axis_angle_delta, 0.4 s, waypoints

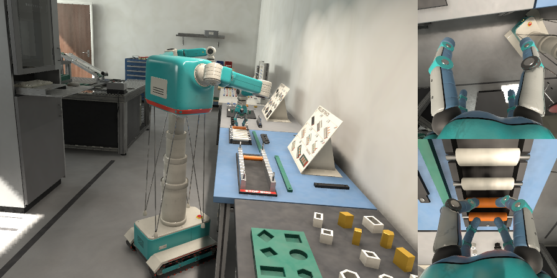R 441 -76 66, 0 0 -100, -10 100 0, 42, tips 0 -28 123, 28 0 123, 0 27 123, -28 0 123. L 472 338 295, 0 0 -100, 0 -100 0, 126, tips 0 73 123, 73 0 123, 0 -73 123, -73 0 123. Base. Camera -1014 -1677 559, 58 77 -27, 81 -59 6

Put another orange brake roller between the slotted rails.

right position: -0.2 -0.1 -2.9; rotation: -0.29 0.74 -0.61 0.4; gripper: 4.0; thumb: 0.0 0.2 0.0; index: -0.2 0.0 0.0; middle: 0.0 -0.2 0.0; ring: 0.2 0.0 0.0
left position: 0.0 0.0 0.0
base: 0.0 0.0 0.1
